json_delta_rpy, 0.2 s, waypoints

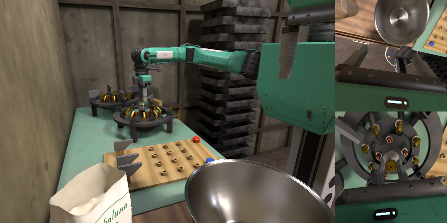R 569 -465 172, 0 0 -100, -17 99 0, 26. L 507 276 378, 0 0 -100, 0 -100 0, 110. Base. Camera 828 445 420, -38 -87 -32, -92 40 0

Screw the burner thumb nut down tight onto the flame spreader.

{"right": {"position": {"x": 1.0, "y": 0.8, "z": -8.5}, "rotation": {"roll": -0.2, "pitch": 0.0, "yaw": -0.1}, "grip": 0.00}, "left": {"position": {"x": 0.6, "y": 0.6, "z": -0.5}}}
